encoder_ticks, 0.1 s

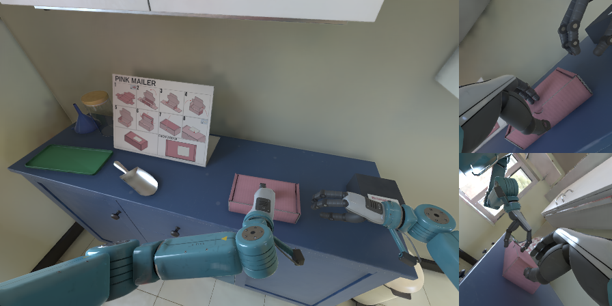R joints 23 41 -22 83 128 -66 -92, 462 -186 881, 16 70 -70, 15 68 72, 29, tips 15 27 124, 21 69 125, 4 72 125. L joints 37 8 -73 107 -26 -89 70, 457 -32 859, 39 -1 -92, -92 3 -39, 49, tips 15 -15 125, 21 -78 126, 4 -80 126. Torso joints 303. Base. Head 10 44. Camera 151 14 1362, 71 13 -69, 18 -98 0
2314,2517,1798,2987,3504,1298,1005,29,15,27,124,21,69,125,4,72,125,2470,2139,1220,3266,1753,1040,2844,49,15,-15,125,21,-78,126,4,-80,126,303,0,0,2048,2163,2548

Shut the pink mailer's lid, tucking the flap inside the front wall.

2297,2535,1814,3002,3516,1289,1007,27,15,28,124,21,68,126,4,71,125,2466,2141,1224,3263,1762,1045,2845,47,15,-15,125,21,-78,125,5,-77,125,303,0,0,2048,2163,2548
